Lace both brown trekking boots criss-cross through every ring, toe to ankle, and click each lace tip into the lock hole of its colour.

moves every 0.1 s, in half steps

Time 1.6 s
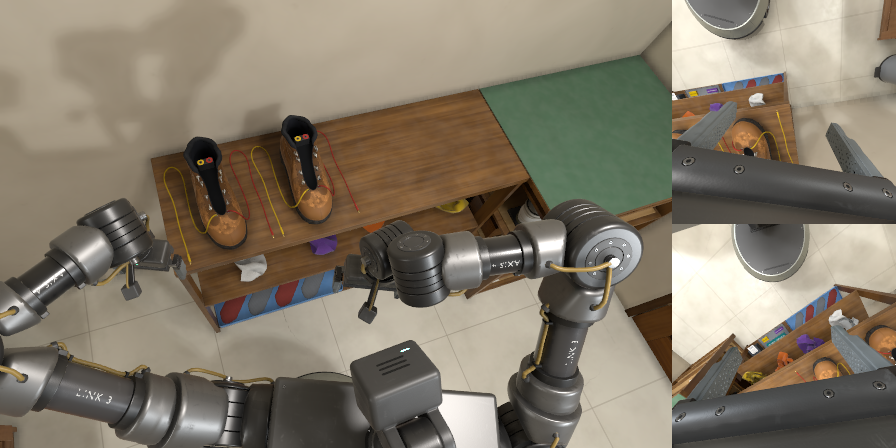C564 R538709310500600500400500506110e602631306 L430728322500600500400500506110e403643267

hold
R500496500 L500496500
R500484500e500484500 L500484500e500484500
R500470500e499468502 L500468500e500468500
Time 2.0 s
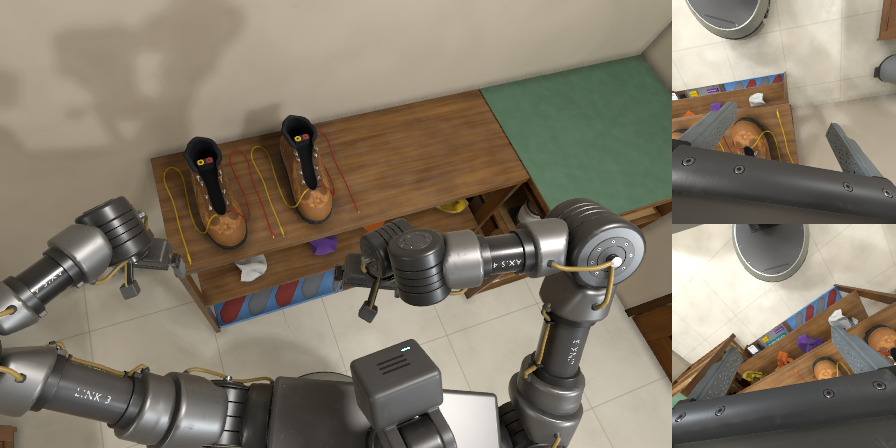C564 R537707310500600500400500506110e602630306 L429725322500600500400500506110e403642266

R501456498e500458500 L503456499e500456500
R503448499e501454496 L503448499e503454497
R502448501e502452494 L500446500e503452497
R500454500e501454498 L500454500e501456498
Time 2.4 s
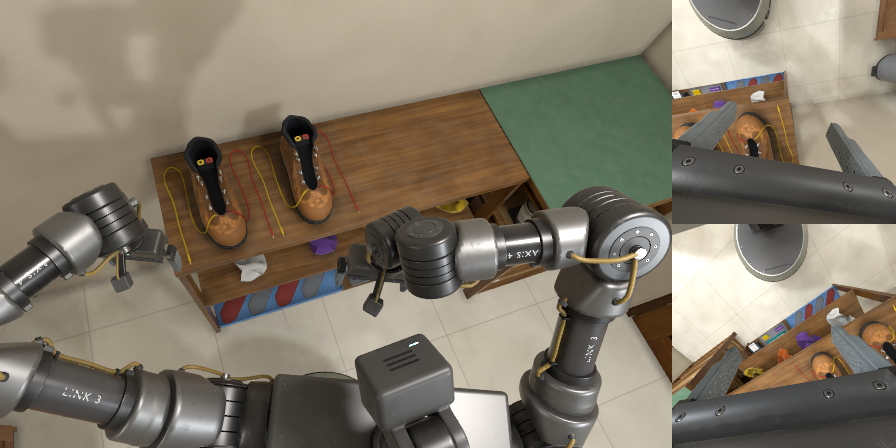C564 R538696310500600500400500506110e602620305 L430714322500600500400500506110e403632266

R500456500e500458500 L500458500e500458500
R500458500e500458500 L500460500e500458500
R500460500e500458500 L500458500e500458500
R501458498e500458500 L500458500e500458500
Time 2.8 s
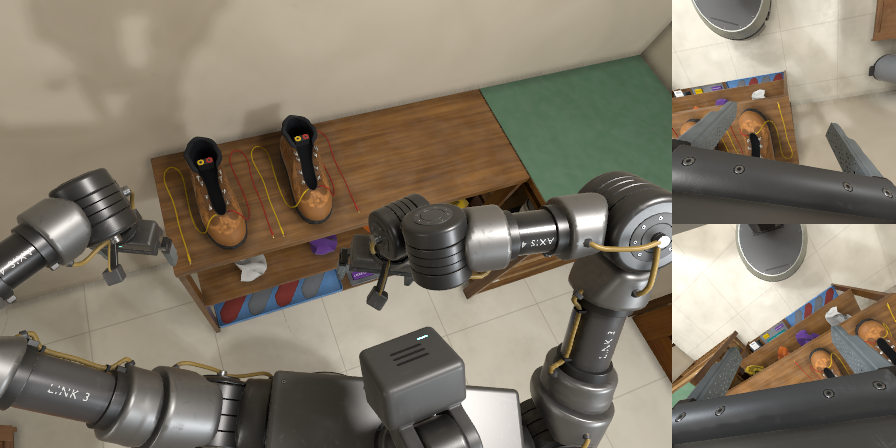C564 R537688310500600500400500506110e602611305 L430707322500600500400500506110e403623266

R501460498e500460500 L500458500e500460500
R502462501e499460502 L501462498e499462502
R502468501e500464506 L501468498e497464503
R500478500e499472508 L500480500e496472505
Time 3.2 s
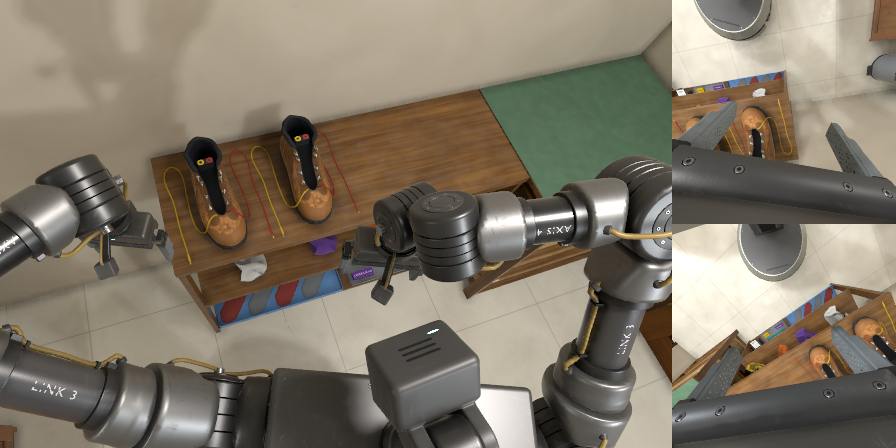C564 R538679309500600500400500506110e602603305 L430698322500600500400500506110e403615266

hold
L502498501
hold
hold
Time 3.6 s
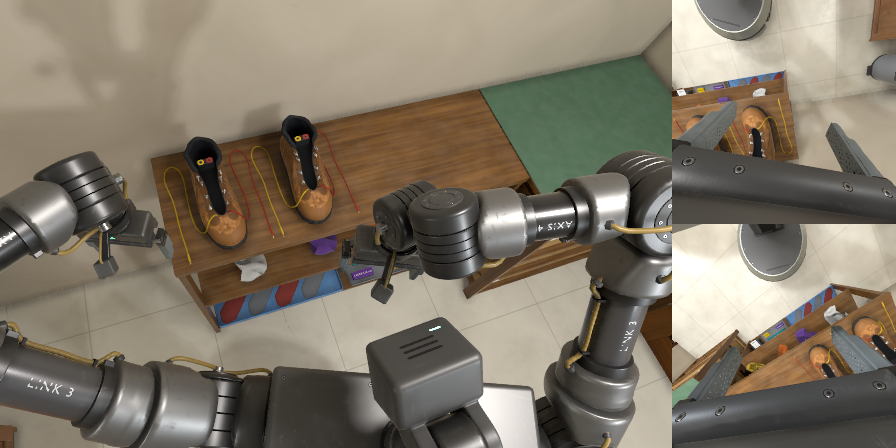C564 R537679310500600500400500506110e602601306 L430698322500600500400500506110e403613267

hold
B500500502
B501500511
B501500526
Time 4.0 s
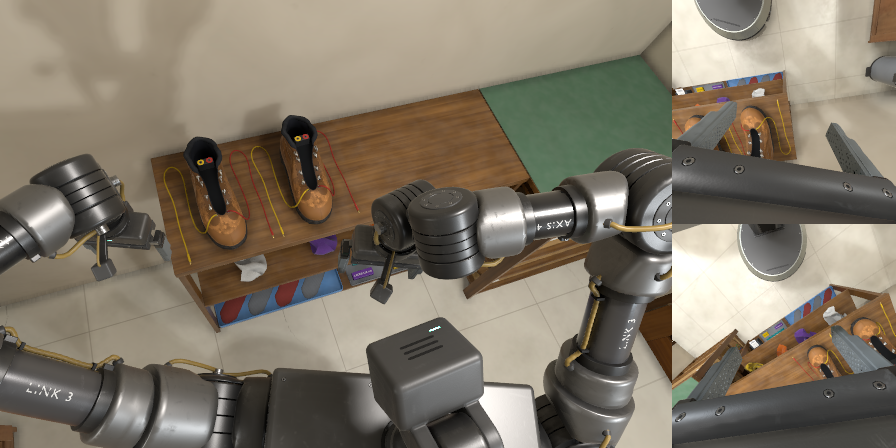C564 R536679310500600500400500504110e601601307 L428697320500600500400500504110e403613265

L496500499 B502500541
B502500552
L495500496 B503500562
R496500498 B503500569
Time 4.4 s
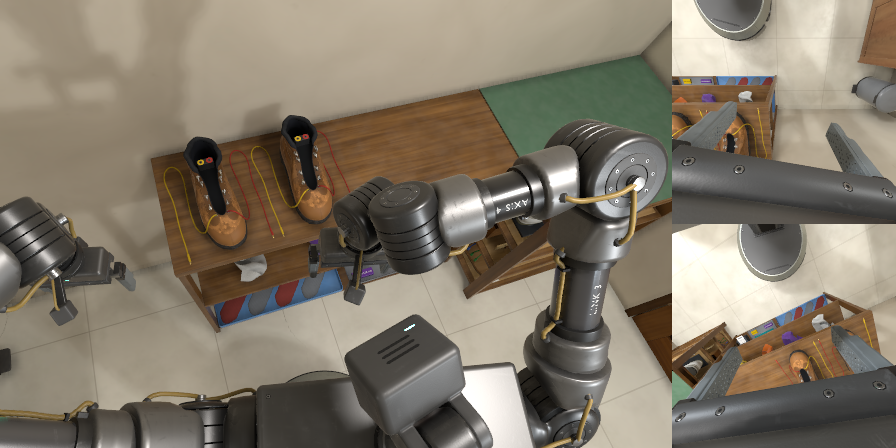C564 R522679309500600500401500487110e589601316 L414698300500600500401500487110e399613245

B504500571
B504500570
B503500566
B502500559
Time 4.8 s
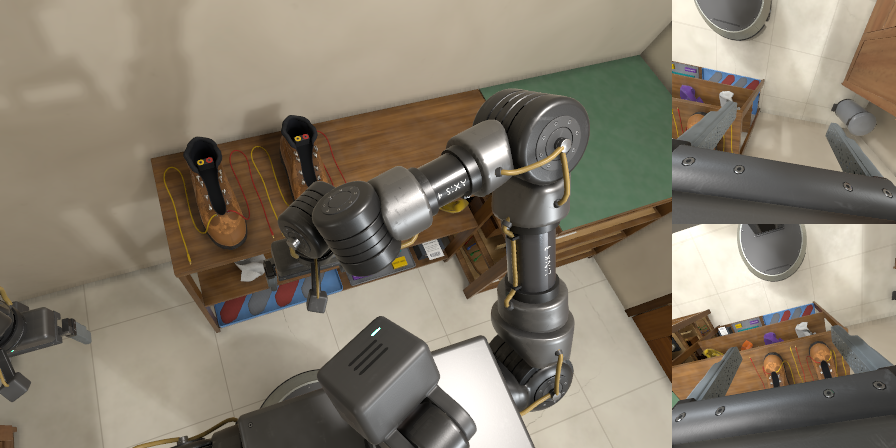C564 R506679306500600500406500467110e569601326 L402698274500600500406500467110e399613216

B502500549
B502500536
B501500523
R504500504 L503500506 B502500510
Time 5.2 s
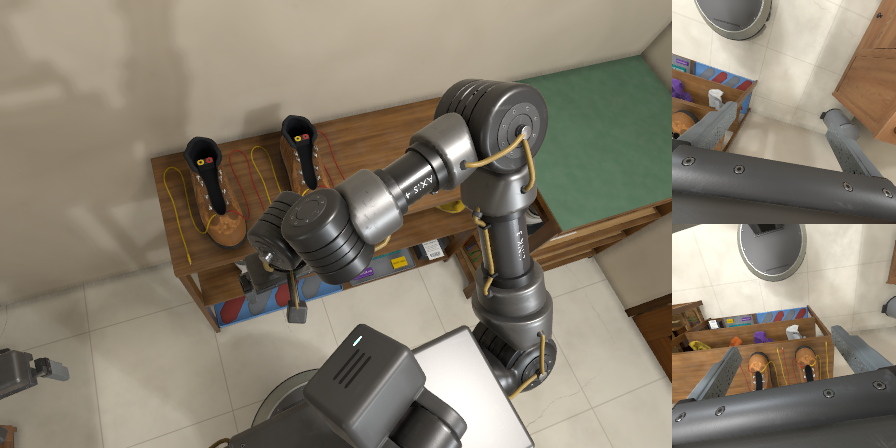C564 R499679302500600500409500458110e557601330 L398698261500600500409500458110e402613200

B507500512
B517500526
B528501544
L493502503 B536502557
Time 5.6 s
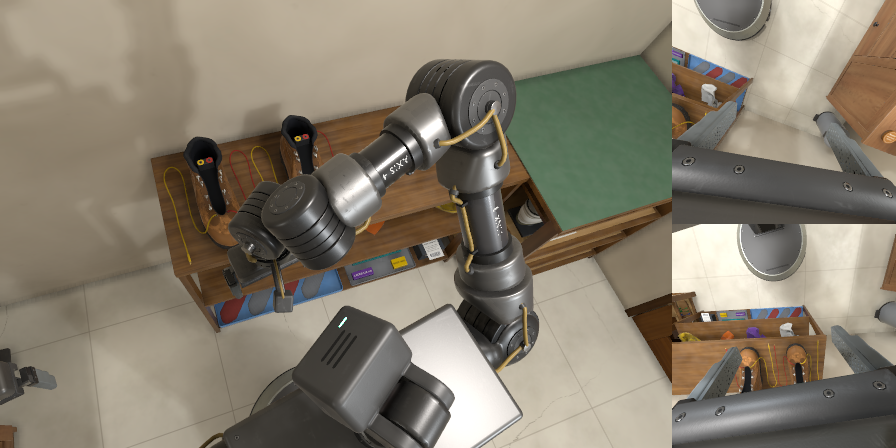C564 R493679305499600500413500451110e547601337 L395697257499600500413500451110e401613197

R488502504 L490504503 B540502563
B541502563
L501500497 B537502558
B531502549
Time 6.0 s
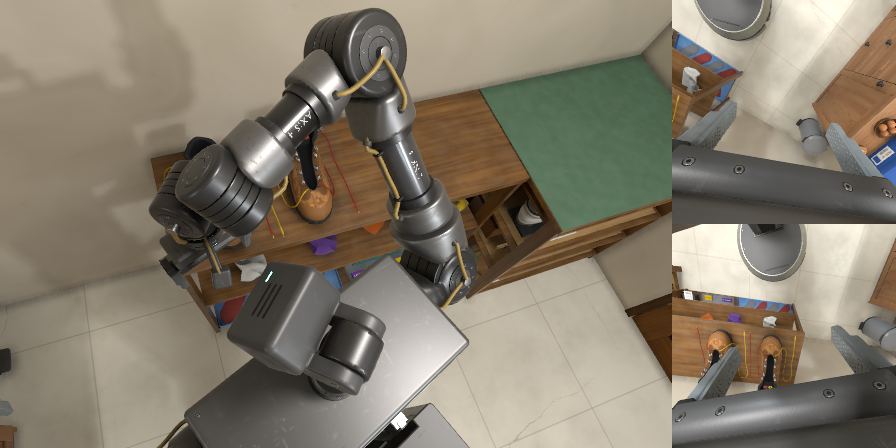C564 R466679311500600500425500434110e518601352 L382698244500600500425500434110e402613186

B521501533
R507498497 L505498498 B510501515
L505498502
hold
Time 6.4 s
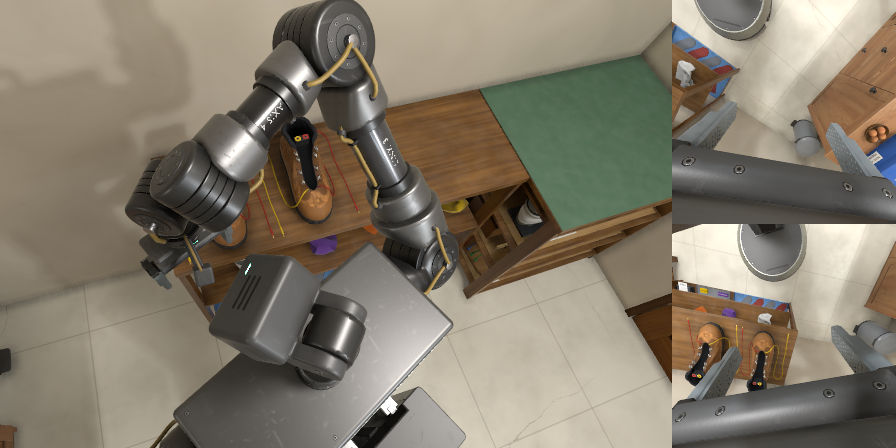C564 R462679311500600500428500431110e508601356 L380698240500600500428500431110e403613183

hold
hold
hold
hold
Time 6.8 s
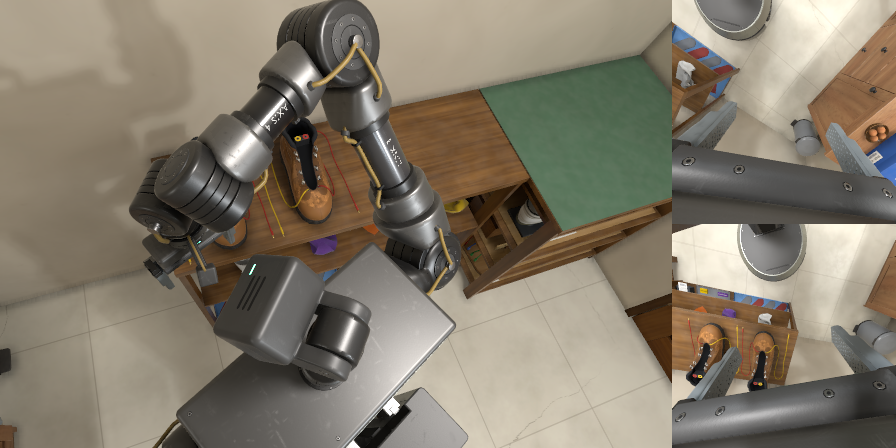C564 R463679311500600500428500431110e509601356 L381698240500600500428500431110e403613183

hold
hold
B500500500 E499500
E486503
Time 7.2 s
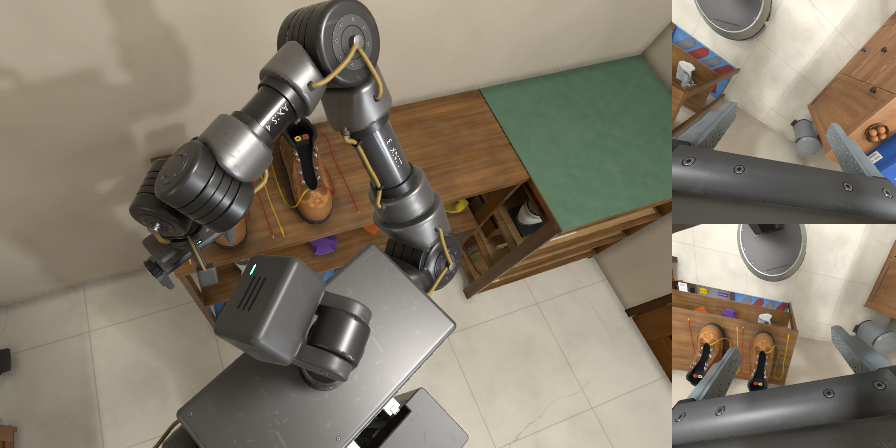C564 R463679311500600500428500431110e509601356 L381698240500600500428500431110e403613183

E459510
E431517
E416521
E422519
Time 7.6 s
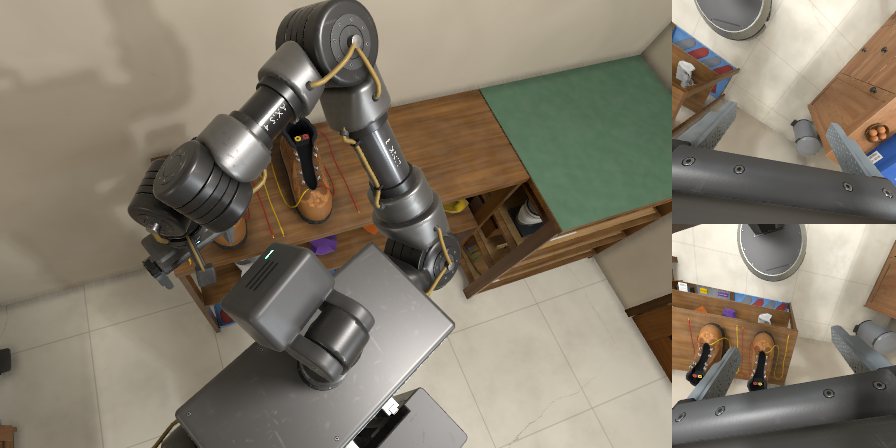C564 R462679311500600500428500431110e509601356 L380698240500600500428500431110e403613183

E448513
hold
hold
hold
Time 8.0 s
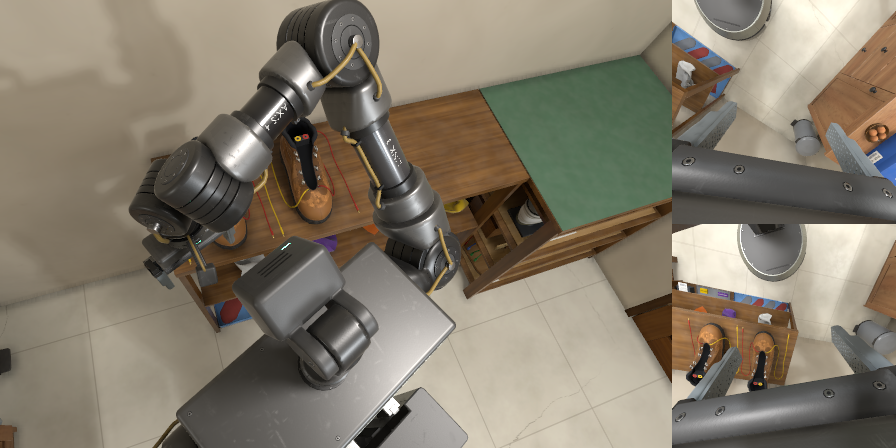C564 R462679311500600500428500431110e509601356 L380698241500600500428500431110e403613183

hold
hold
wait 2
L500500500
L496502499504500498500
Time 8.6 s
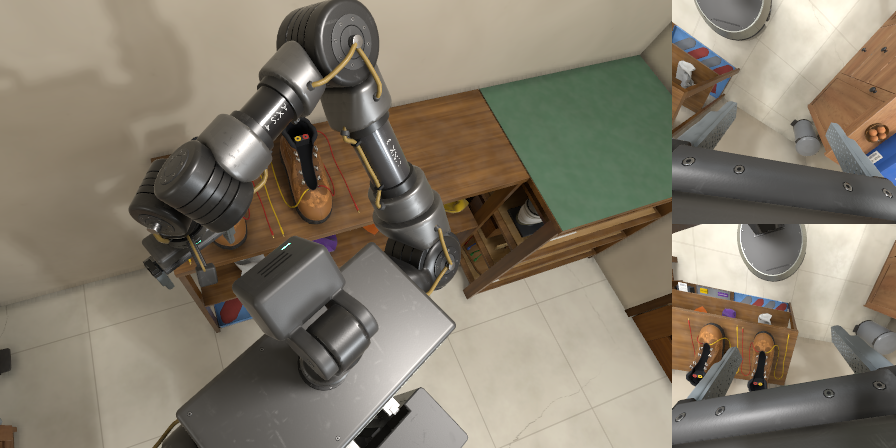C564 R463679311500600500428500431110e509601356 L380698240500600500428500431110e403613183

L491504497508498497500
L489508497511498497500
L484512496517498497500e496536463
L480516498521500495500e496546455
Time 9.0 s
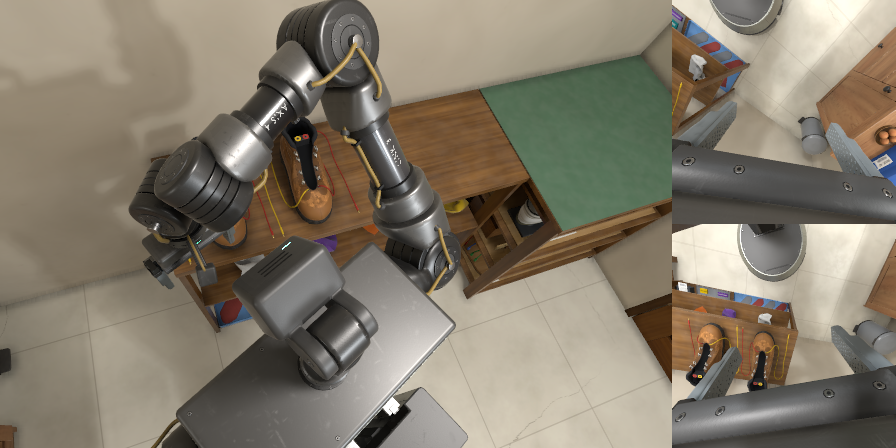C564 R462679311500600500428500431110e509601356 L378699240502600509429508430110e402619177

L477520501524500495500e493556452
L475526503527500495500e489570451
L475534509528500494500e486582454
L474540516531502494500
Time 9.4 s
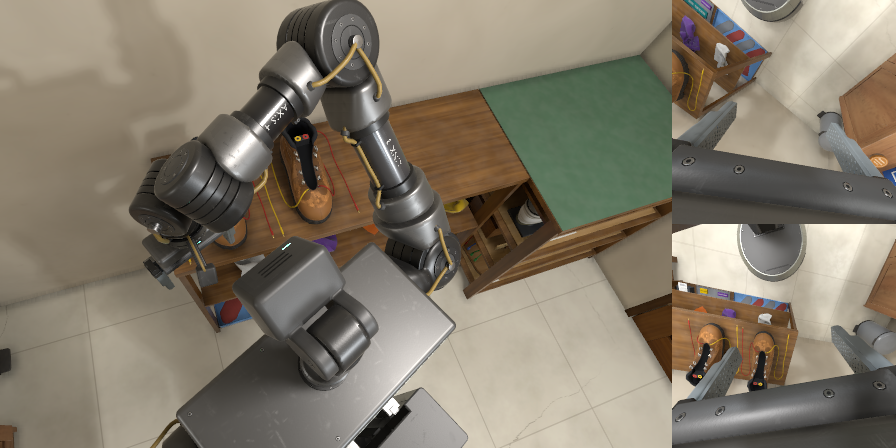C564 R463679311500600500428500431110e509601356 L372706241508595531429527435110e400633167

L474546527534506494500
L475550540535510492500e471612478
L477556556537512493500e466620495
L482558574535514495500e462620511
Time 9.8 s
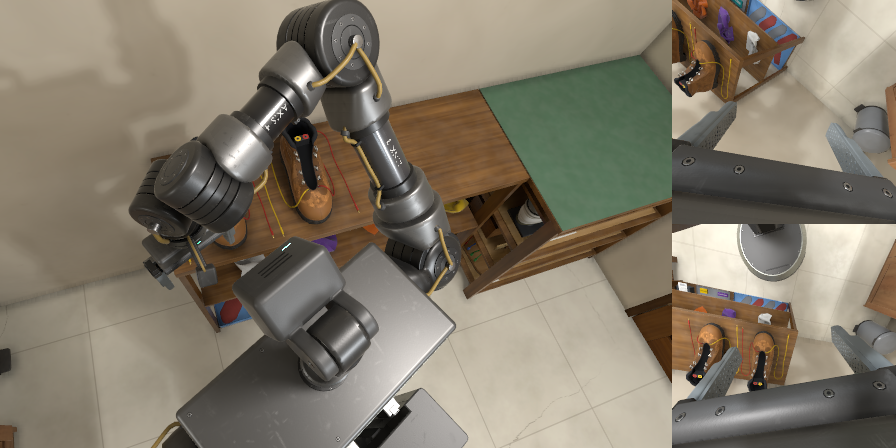C564 R462679311500600500428500431110e509601356 L367717251516583554427546450110e394657162

L489558592534518496500
L497556610534522499500e455618551
L504552626531526502500e451602572
L513540640528530505500e451588592
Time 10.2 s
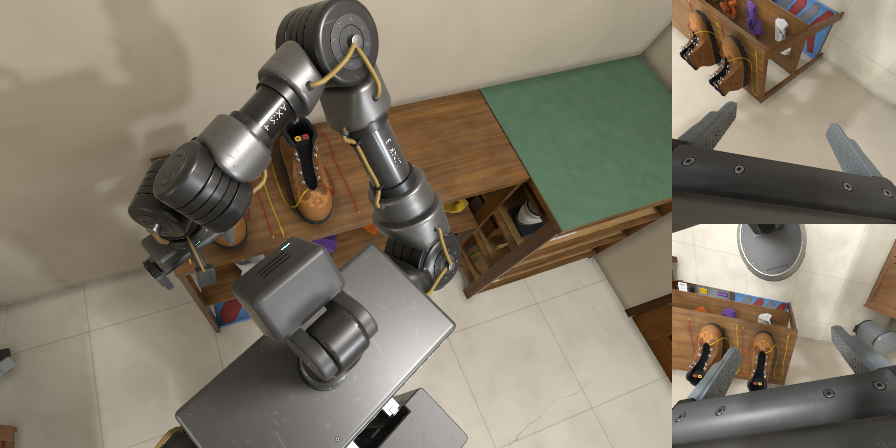C564 R462679311500600500428500431110e509601356 L367729275527568568420556476110e384681173

L525530651527532509500e450574607
L538522658524534512500e453558621
L545512659522536515500e458536631
L553502656519538521500e464520639
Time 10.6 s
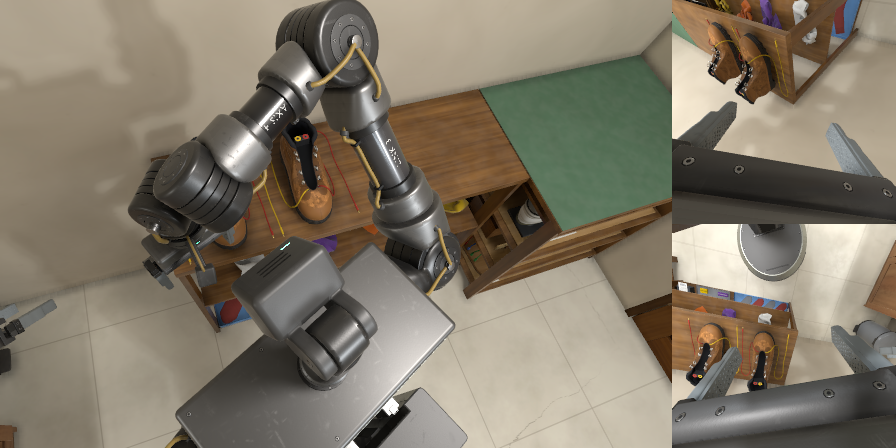C564 R462679311500600500428500431110e509601356 L375733308540559570413550508110e374694199

L560494651518538525500e471500641
L564490641515538528500e479482638
L564484630512538531500e488468638
L561480616511534532500e496460629
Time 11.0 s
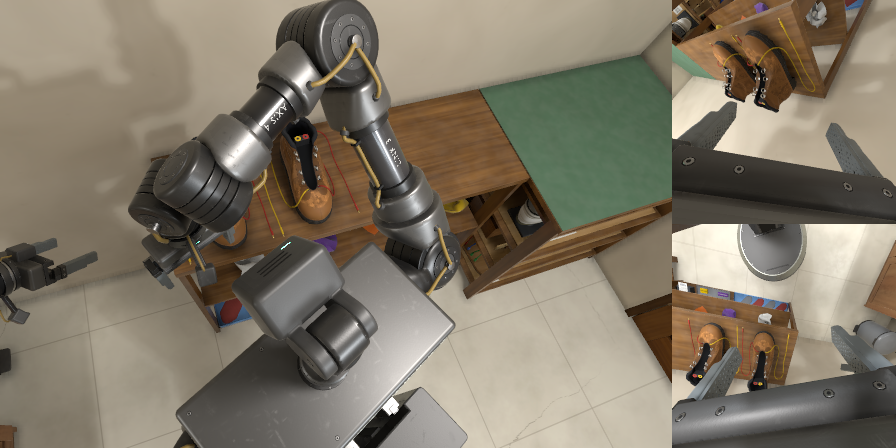C564 R462679311500600500428500431110e509601356 L388731338547562563412529538110e369692229

L558480605509532534500e504450617
L553480589506530534500e512442603
L547480578506528534500e516442596
L538480567506524531500e519446582
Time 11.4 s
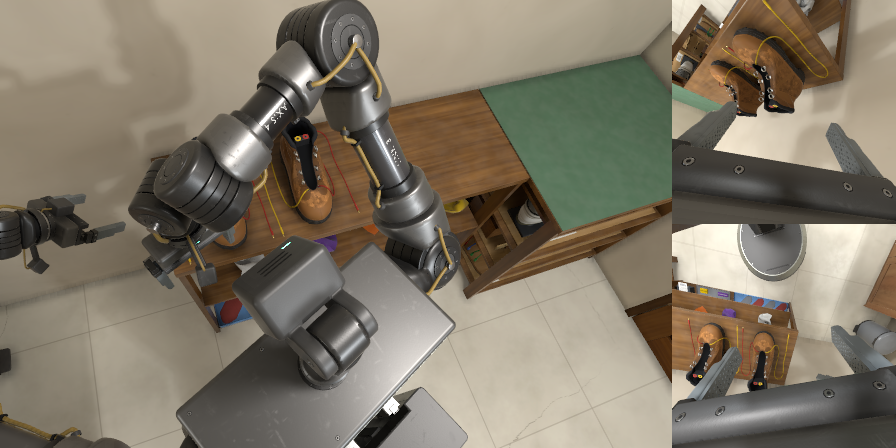C564 R462679311500600500428500431110e509601356 L398727355545569557417508555110e371680253

L532484556505520530500e520452569
L527484545503518525500e523456557
L519486535502514521500e519462546
L513488527503510517500e516468532
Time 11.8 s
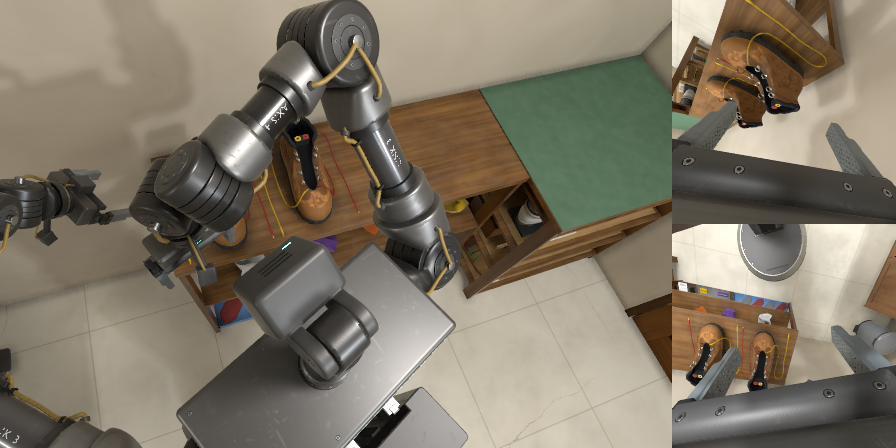C564 R463679311500600500428500431110e509601356 L404724366538576553426490567110e376671265

L509492517502508513500
L504496507
hold
hold
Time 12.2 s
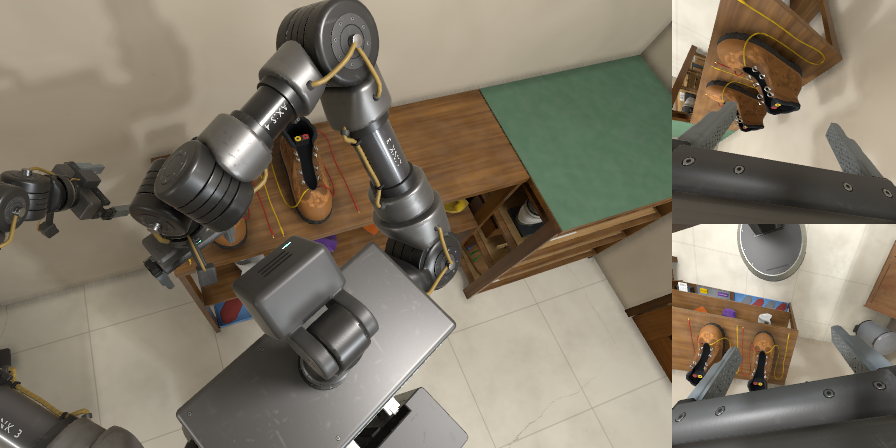C564 R463679311500600500428500431110e509601356 L405723367536577552429487569110e377667269

R490522504493526502491 L500502508500500500490
R480544512489552503482 L503502517500500500481
R476554519487562502500 L503502523
R475554520486562500473 L503500525500500500478
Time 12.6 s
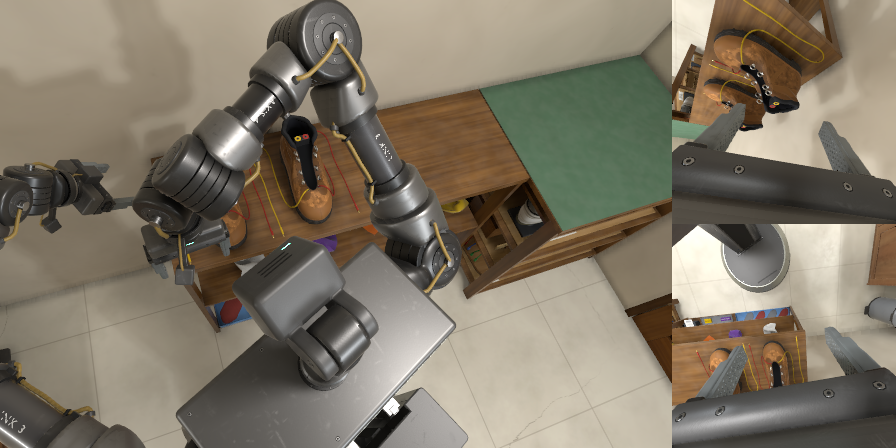C564 R458688314498600493408495461089e505609363 L405723371536577552429487569084e379667271

R478550517486560500500 L502496521500500500500
R479548516487562499491 L503490517500500500491
R479548516489562497500 L505486515
R476548519490562496491 L505486518500500500490
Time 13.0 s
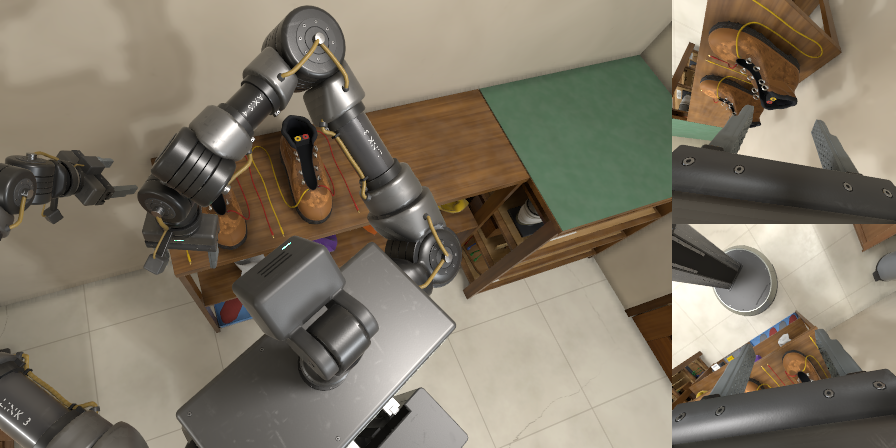C564 R454699318494599485400495506067e501620372 L406721375536577552429487569065e381666275

R476548522491562495500 L503486520
R477548525491564495492 L502482521499500499491
R477548525491562495500 L503480520
R478550526491562495491 L505478518500500500490
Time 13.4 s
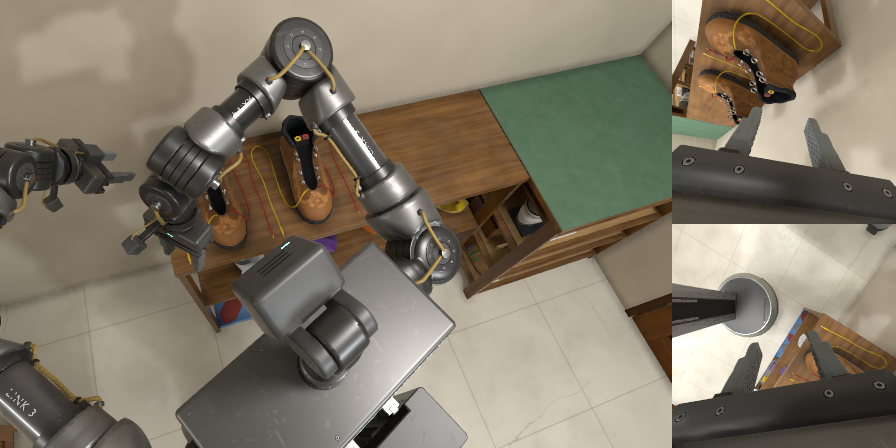C564 R448709323491598482414501551050e498631378 L406717379537577552429488569046e384663280

R479550525493562493500 L505478518
R478550526493564490491e492540514 L505478518500500500491
R477550527493564490500 L502480518
R477552530494562492491 L502482518500500500491
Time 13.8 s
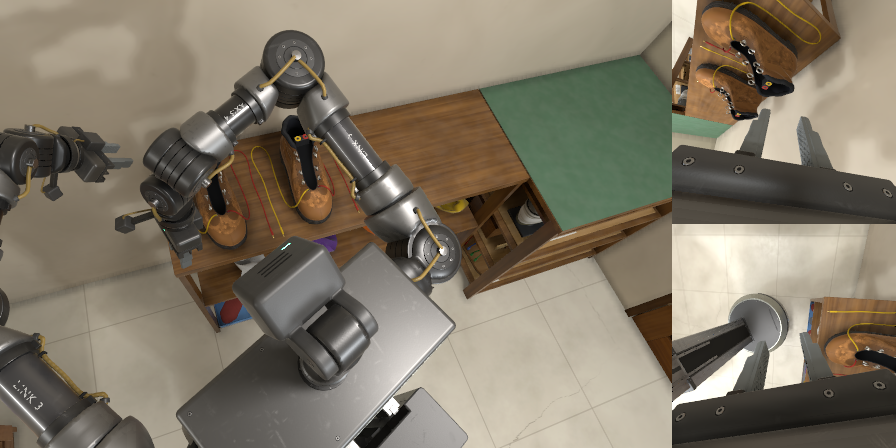C564 R443720329489598481447510584032e496640382 L407713383537577552429488569027e388660284

R478554532496562490500 L503484520
R477556533497562489491 L505486518501500501490
R478560534497564489500 L505490518
R477562533498562490500 L505496518
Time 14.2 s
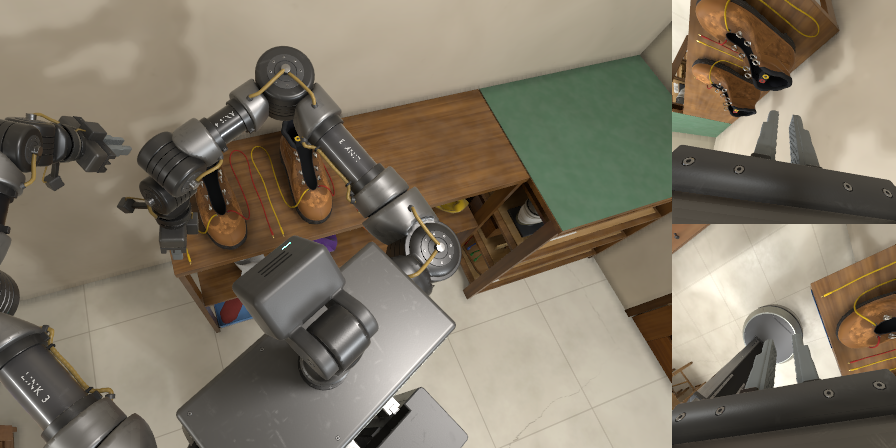C564 R439731335489598483485515598021e494651384 L408710387537577552429487569015e392658288

R478566534498562490500 L502504518
R480570536500562489500 L503512520
R480574539501562490500 L505522518
R480578539501562490500 L505530518
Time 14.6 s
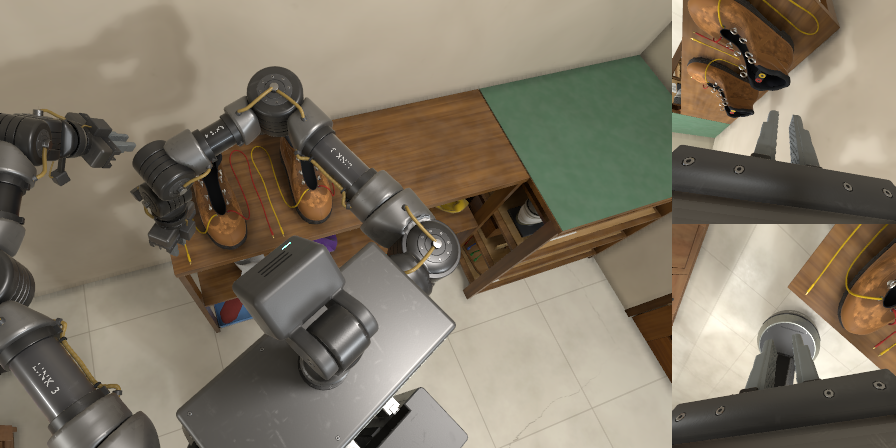C564 R434748344491599488537515592021e491663384 L409714391537577552429487569015e395659292

R480584539503562489500 L502538518
R480588539505562489500 L503548520
R481592540507562490500 L505560518501498501500
R484600540507562490500 L505570518
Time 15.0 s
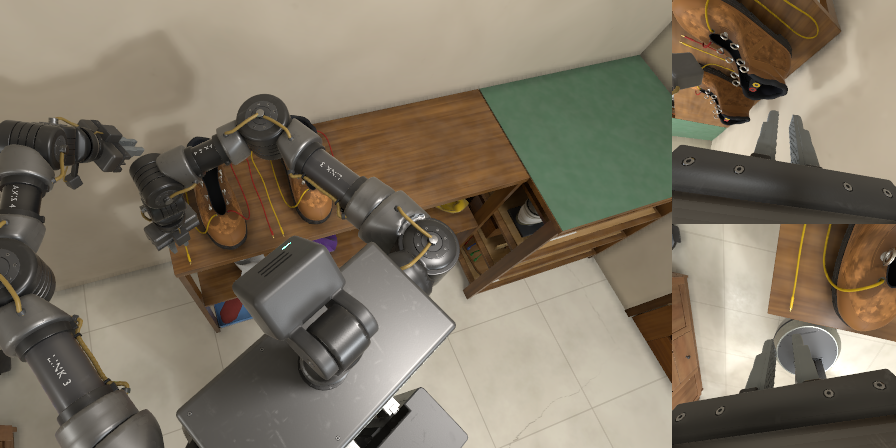C564 R430768352496600494576507565021e486677380 L409725395536577553429486569015e399666296

R484604540508562491500 L505578518501500501500
R485604539508558491500 L505578518
R491580524506536494500 L503550511
R495554509
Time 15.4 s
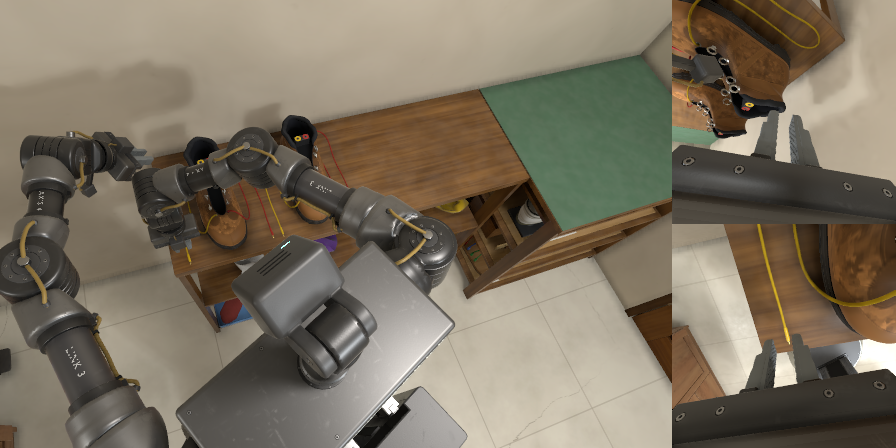C564 R427787359501600499593500536021e481691371 L410738399536577553429486569015e403675301

R499530499
R500516497
R500508500 L500498500
hold
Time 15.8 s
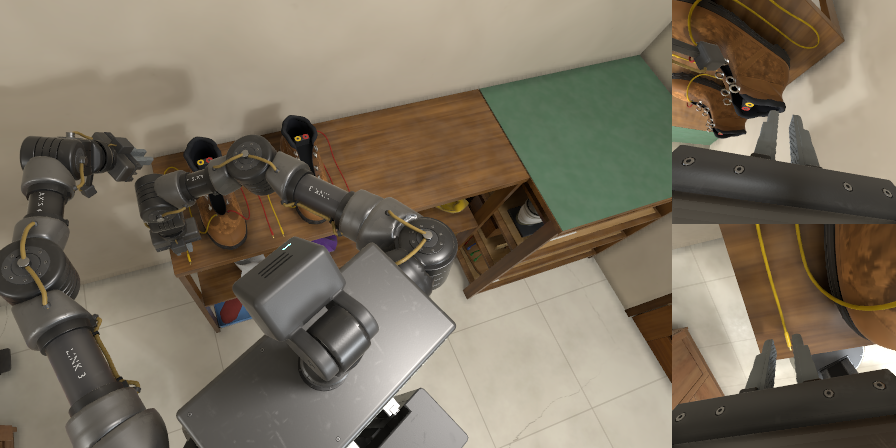C564 R427791359500600499593500537021e481695369 L410738398536577553429486569015e403675301

hold
hold
hold
hold
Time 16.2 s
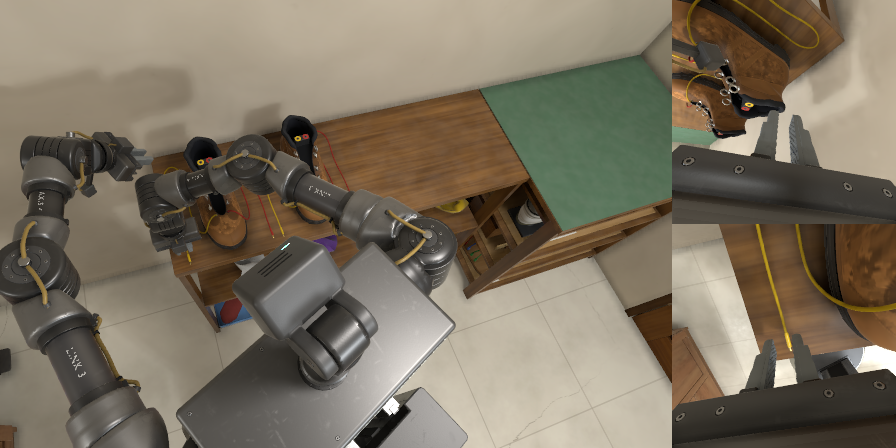C564 R427791359500600499593500537021e481695369 L410738398536577553429486569015e403675301

hold
R501498499
hold
L501498499
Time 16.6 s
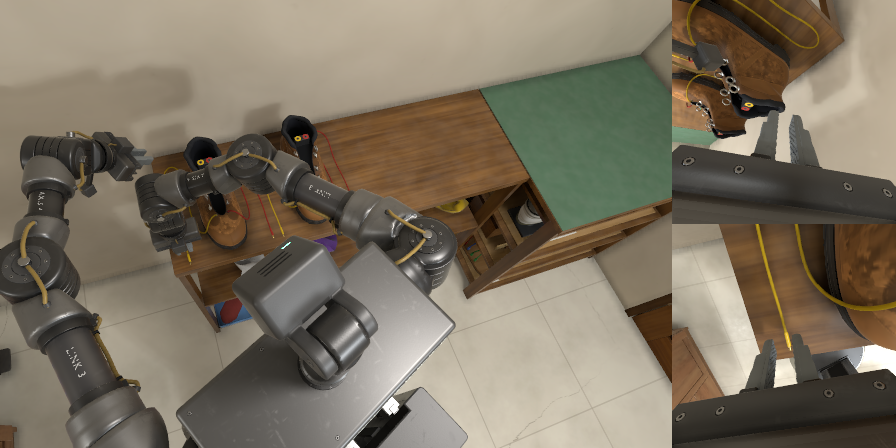C564 R427790359500600500593500537021e481694370 L410738399536577553429486569015e403675301

R500500500
hold
R501514501500498500497
R503540503
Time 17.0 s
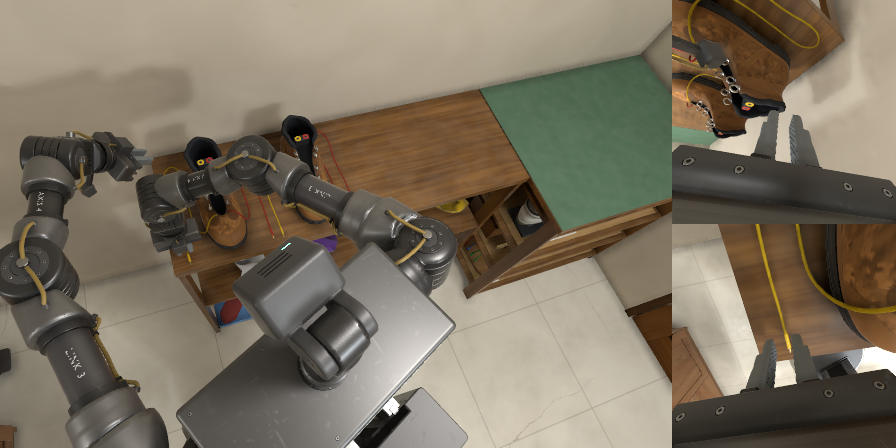C564 R428791359500600499593500537020e481695369 L410738398536577553429486569015e403675301

R504548504503498500500
R501532501501498501500
R500514500
R500508500
